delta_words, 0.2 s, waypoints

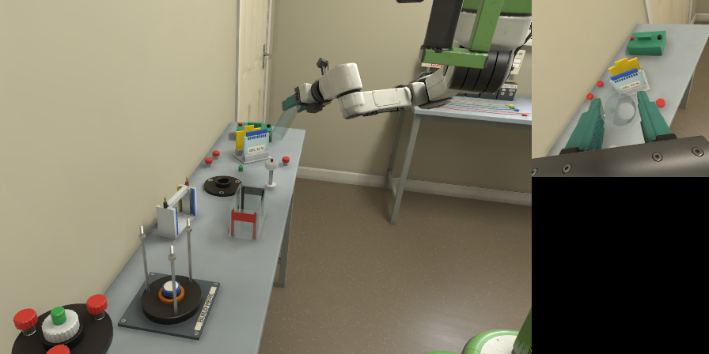R 101 368 1178, -51 55 66, 85 22 48, 44. Base. Camera 619, 2 46 89, 100 -5 0

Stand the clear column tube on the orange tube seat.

R left 10 near 100 tipaway 3 ccw 1 tipleft 5 close 5 B500500500
